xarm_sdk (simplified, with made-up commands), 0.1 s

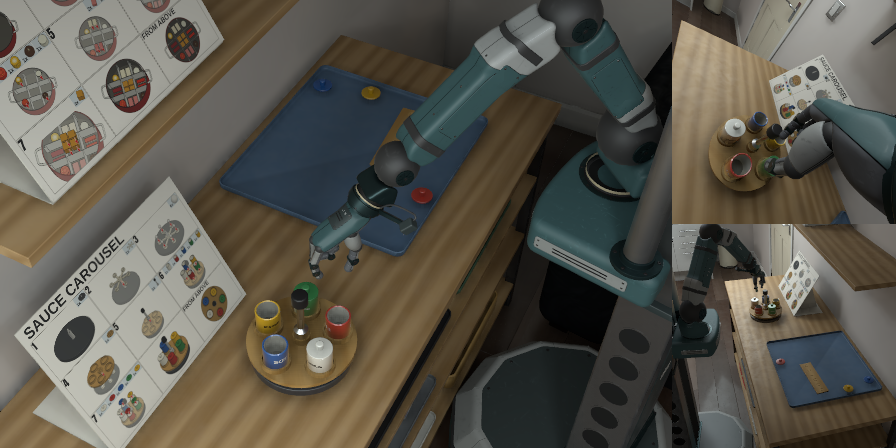R 362 478 221, 0 1 -100, 56 83 1, 24, tips 16 20 125, 15 74 126, 7 43 74. Base. Camera -294 1330 1473, 42 -55 -73, -79 -61 0
arm.set_servo_cartesian([362.4, 477.9, 220.6, 179.6, -0.1, 146.0])
arm.set_gripper_position(209)
arm.move_thumb(15.6, 19.8, 124.6)
arm.move_index(15.4, 73.5, 125.6)
arm.move_middle(6.6, 43.2, 73.7)
base.move(0.0, 0.0, 0.0)

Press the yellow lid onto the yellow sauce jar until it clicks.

arm.set_servo_cartesian([388.5, 427.5, 234.4, 180.0, -0.2, 141.0])
arm.set_gripper_position(212)
arm.move_thumb(15.7, 19.9, 124.6)
arm.move_index(15.3, 73.3, 125.6)
arm.move_middle(6.6, 43.4, 73.2)
base.move(-0.1, 0.0, 0.0)
